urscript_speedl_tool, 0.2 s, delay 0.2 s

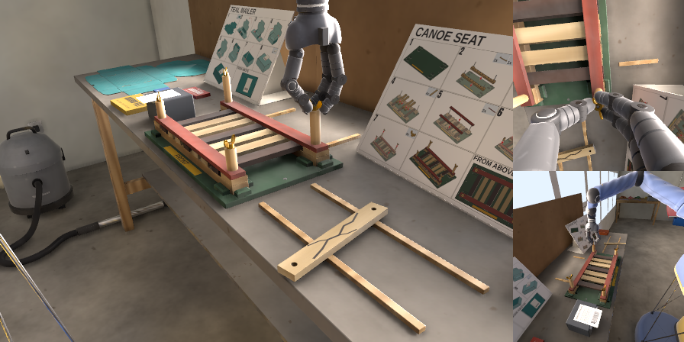R 97 280 888, -1 100 0, 93 1 37, 3, tips 0 -17 175, 15 3 175, -15 14 179. Base. Camera 1244, -3 43 90, 100 8 0

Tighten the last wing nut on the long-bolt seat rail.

speedl(in_tool([-0.001, -0.002, 0.001, 0.00, 0.00, 0.00]), a=5)
rq_move(255)
set_thumb([0.000, 0.000, 0.000])
set_index([0.000, 0.000, 0.000])
set_middle([0.000, 0.000, 0.000])
set_base([0.000, 0.000, 0.00])
